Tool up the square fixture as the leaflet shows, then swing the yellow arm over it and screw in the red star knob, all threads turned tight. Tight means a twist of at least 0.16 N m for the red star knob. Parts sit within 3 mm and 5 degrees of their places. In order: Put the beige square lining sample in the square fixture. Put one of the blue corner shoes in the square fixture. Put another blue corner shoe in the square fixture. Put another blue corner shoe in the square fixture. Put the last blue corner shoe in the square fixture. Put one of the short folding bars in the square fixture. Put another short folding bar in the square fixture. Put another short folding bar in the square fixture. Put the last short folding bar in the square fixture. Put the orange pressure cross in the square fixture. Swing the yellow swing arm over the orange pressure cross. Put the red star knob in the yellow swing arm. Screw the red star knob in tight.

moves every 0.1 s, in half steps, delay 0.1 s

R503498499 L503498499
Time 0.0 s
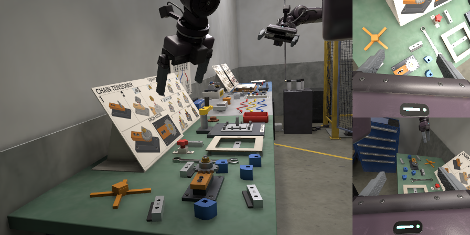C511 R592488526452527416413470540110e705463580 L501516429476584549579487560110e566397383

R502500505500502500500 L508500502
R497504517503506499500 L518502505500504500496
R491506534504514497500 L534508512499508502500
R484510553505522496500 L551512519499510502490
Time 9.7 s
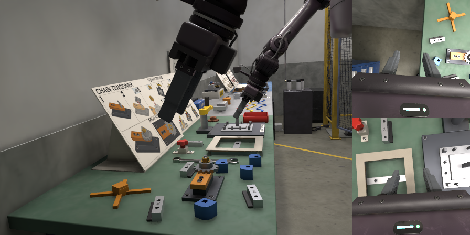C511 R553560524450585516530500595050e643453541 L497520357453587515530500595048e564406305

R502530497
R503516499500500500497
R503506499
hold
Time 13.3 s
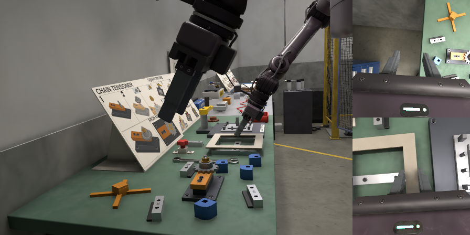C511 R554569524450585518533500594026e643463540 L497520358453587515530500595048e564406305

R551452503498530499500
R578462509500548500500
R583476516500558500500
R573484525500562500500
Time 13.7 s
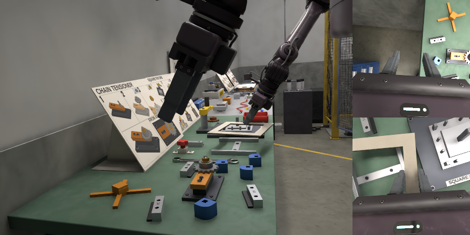C511 R570562527460585534565500576026e643449541 L497520357453587515530500595048e564406305

R561490534500562500500
R550490542500560500500
R543490547499560497500
R538490551499562497500
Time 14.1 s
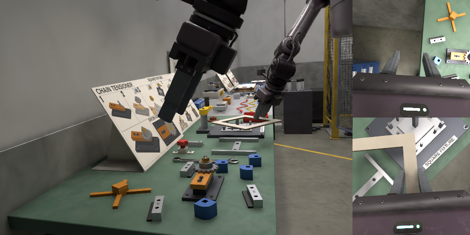C511 R579560535477585547590500544026e643447541 L497520357453587515530500595048e564406305

R530488558501562498500
R522486563501562498500
R509488571501562498500
R495494575501558498500
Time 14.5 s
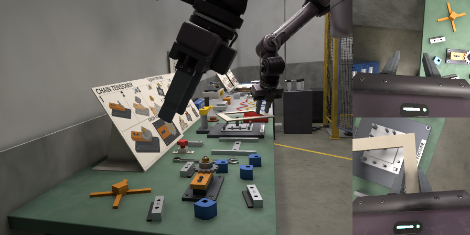C511 R583557551504585552600500493026e641458541 L497520357453587515530500595048e564406305

R489514565500548500500
R492534548500538500500
R495544525500520500500
R499544506500506500500
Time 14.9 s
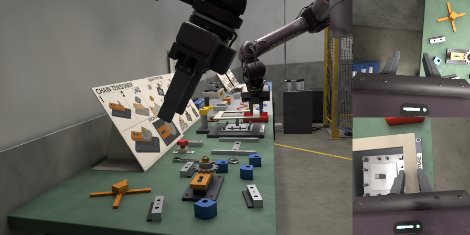C511 R581565560516585550595500470026e636471539 L497520358453587515530500595048e564406305

R502532497
R502518497
hold
hold
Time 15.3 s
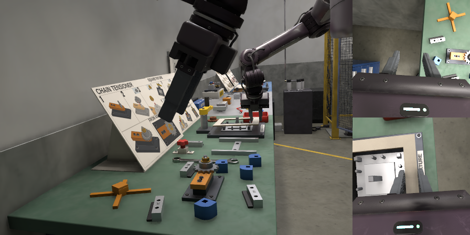C511 R581568560516585550595500470026e636474538 L497520357453587515530500595048e564406305

hold
hold
hold
hold
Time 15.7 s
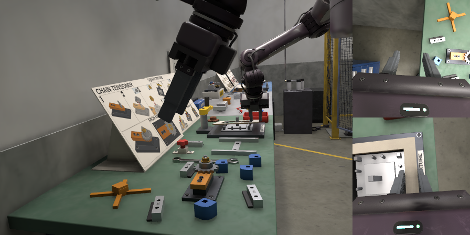C511 R581568560516585550595500470026e636474538 L497520358453587515530500595048e564406305

hold
hold
R501500498504500500500
R501502498507500499500
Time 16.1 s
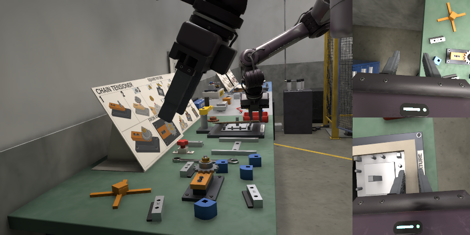C511 R581569559516584551595500470026e636475538 L497520358453587515530500595048e564406305

R503502499511500497500
R503502499512500495500
R499506497510500499500
R500510500507502499500
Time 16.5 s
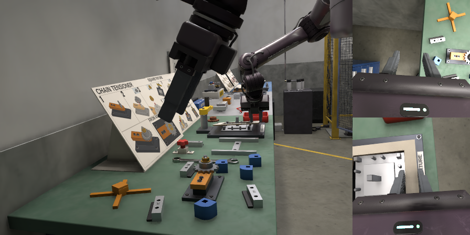C511 R581570560518580557595500470026e634479537 L497520357453587515530500595048e564406305

R503514499
R503516499
R504518497
R503514499
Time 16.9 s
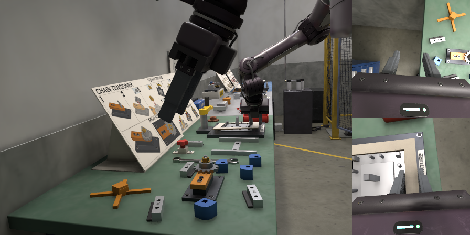C511 R581573560518579558595501470026e633481536 L497520357453587515530500595048e564406305

hold
R503502499498500499500
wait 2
R503500499498500499510
R501500498498500499509
hold
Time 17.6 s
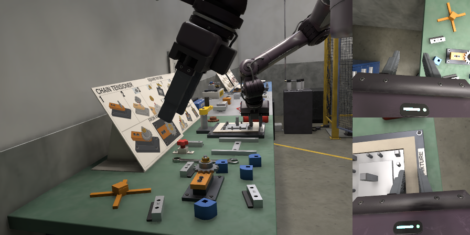C511 R581574560518579558595500470026e633481536 L497520357453587515530500595048e564406305

hold
hold
R500500500500500500500
R502494501
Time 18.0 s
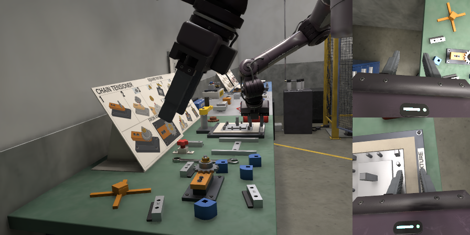C511 R581574559519579558595500470035e633481536 L497520357453587515530500595048e564406305

R503486499
R501468498
R498446495500498500500e495476513
R494434478499488502500e491452520
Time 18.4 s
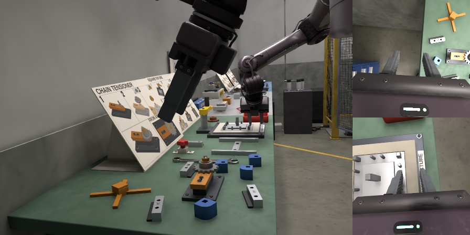C511 R580565559517580558596500472035e633478537 L497520358453587515530500595048e564406305

R484434450498472503500e496440523
R476450423492458507503e511440517
R471476404485448510500
R466492392482442513500
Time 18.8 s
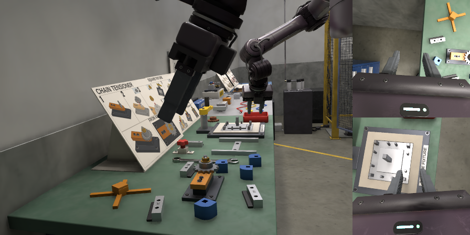C511 R576557543496583555600504500035e636465541 L497520357453587515530500595048e564406305

R465498389479440513500
R466498388478440511505
R466496388481440505500
R465496389487442502500
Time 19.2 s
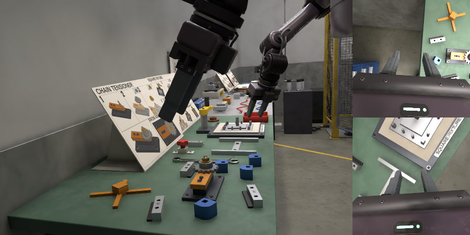C511 R568556519470589534590514542040e641456541 L497520357453587515530500595048e564406305

R467496390496444500500
R471498392504446497500
R474496394513448498500
R473494396516448500504
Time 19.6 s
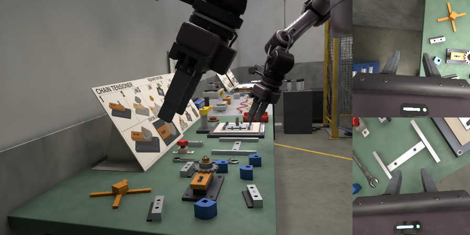C511 R562556495461589522565510575040e637468540 L497520357453587515530500595048e564406305

R471494395517448503500
R473496396514450503505
R473498396511450504500
R475508404508452502506
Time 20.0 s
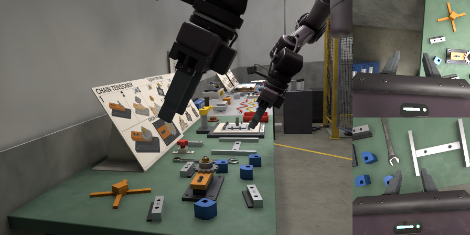C511 R554556469451586513526501596046e626481536 L497520357453587515530500595048e564406305

R481526423504460500500
R490540444500472500500
R496544470498484499500
R501538489
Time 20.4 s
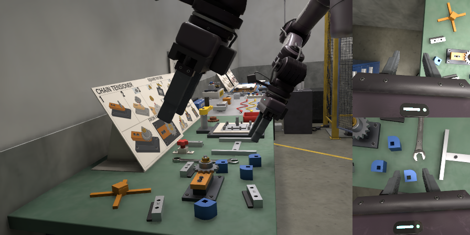C511 R552564458451587505508499600046e612485534 L497520357453587515530500595048e564406305

R504526497
R503514502
hold
hold
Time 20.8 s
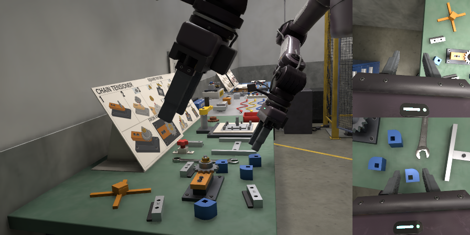C511 R552567458450587504508500600046e610485533 L497520357453587515530500595048e564406305

hold
hold
hold
R504502500
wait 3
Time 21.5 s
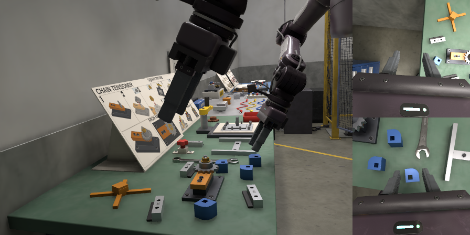C511 R552567458450587504509500600046e610485533 L497520357453587515530500595048e564406305

R504506500500498500500
R503512502
R502524501499498502500
R502532501
R503532502
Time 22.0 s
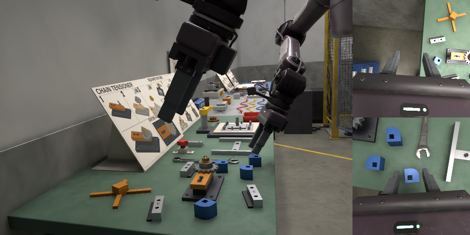C511 R552572458450587503507500600046e608485532 L497520357453587515530500595048e564406305

R503528499
R503520499
R503512502
R504506500
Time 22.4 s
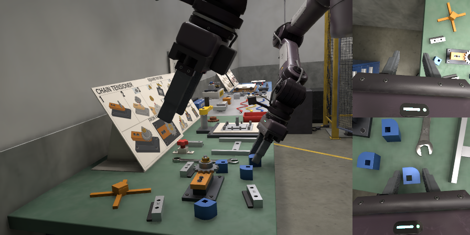C511 R552577458450586503507500600046e606487531 L497520357453587515530500595048e564406305

hold
hold
R502498501500500500474
hold
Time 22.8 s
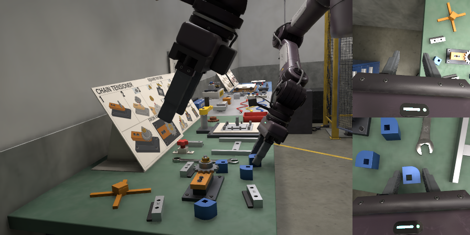C511 R552577458450587503507500600046e606487531 L497520357453587515530500595048e564406305

hold
hold
hold
hold
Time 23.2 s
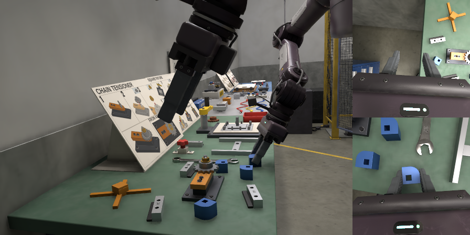C511 R552577458450587503507500600033e606487531 L497520357453587515530500595048e564406305

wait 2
R503490502
R503476502
R503454504
R505436512500504500500
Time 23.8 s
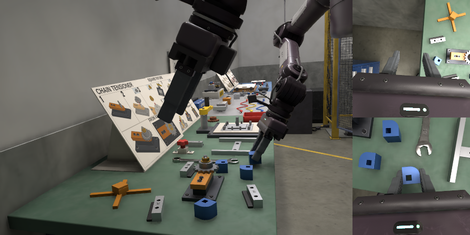C511 R552572459450587503507500600033e609485533 L497520357453587515530500595048e564406305

R512434541500518500500
R519440572498532499500
R523460595495540497500
R527482609493546496500
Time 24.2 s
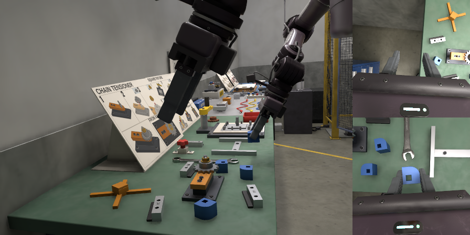C511 R555559473453587512528502596033e623478538 L497520357453587515530500595048e564406305

R528492610490548497500
R527496609489546496500
R527496609489546499500
R527494609491548500500
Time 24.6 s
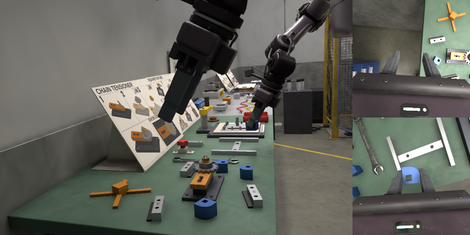C511 R560558497461590520560508580033e635464541 L497520357453587515530500595048e564406305

R528494607494548503500
R527492609495548504500
R527492609498546503500
R526492610500548504500
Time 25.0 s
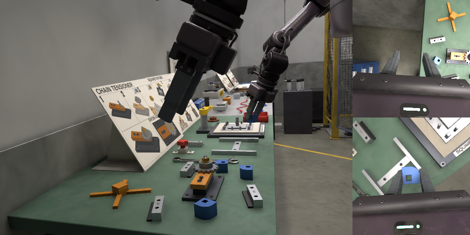C511 R566556522468590530584513552033e642452541 L497520357453587515530500595048e564406305

R527492609505550503500
R528492610508550498500
R531492609508550493500
R532492607509552489500
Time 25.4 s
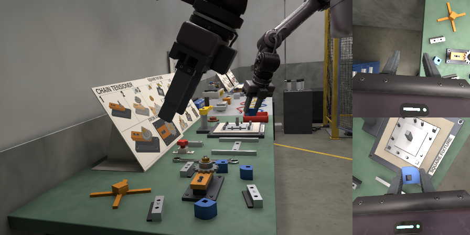C511 R572555546483588544598511517033e643450541 L497520357453587515530500595048e564406305

R532492607508552486500
R531496604506550485500
R528514586504544489500
R521532564503534495500
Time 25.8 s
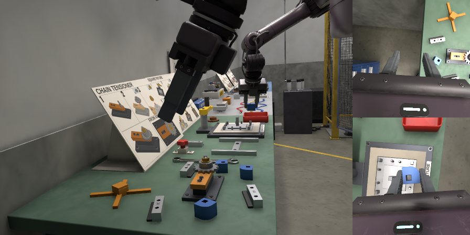C511 R579556569509587549598501479033e637457542 L497520358453587515530500595048e564406305

R514542537502520497500
R507544516501508498500e475524500
R503534502
R500518500
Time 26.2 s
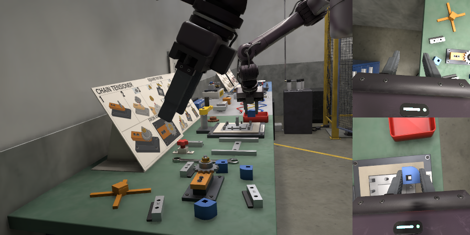C511 R580565575515586548595500470033e633462542 L497520358453587515530500595048e564406305

R502510497
hold
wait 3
R501496498
R499496497
